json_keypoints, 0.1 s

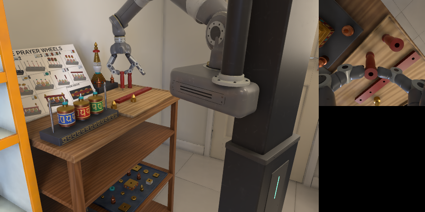R 763 -53 103, -2 -3 -100, -48 -88 4, 20, tips 0 -25 158, 30 113 166, 0 19 160, -30 114 165. Base. Camera -381 669 396, 71 -62 -34, -65 -76 2
{"arm": {"points": [765.4, -49.4, 222.4, 772.6, -35.5, 101.8, 753.4, -70.7, 103.3], "thumb": [0.0, -24.7, 157.6], "index": [30.3, 113.2, 166.1], "middle": [0.0, 18.7, 159.6], "ring": [-30.3, 113.9, 165.4]}, "base": [0.0, 0.0, 0.000]}

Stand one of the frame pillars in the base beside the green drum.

{"arm": {"points": [752.9, -37.6, 264.3, 756.7, -30.3, 143.9, 744.4, -52.4, 144.8], "thumb": [0.0, -20.4, 156.2], "index": [30.3, 105.2, 171.1], "middle": [0.0, 12.0, 157.0], "ring": [-30.3, 105.9, 170.4]}}
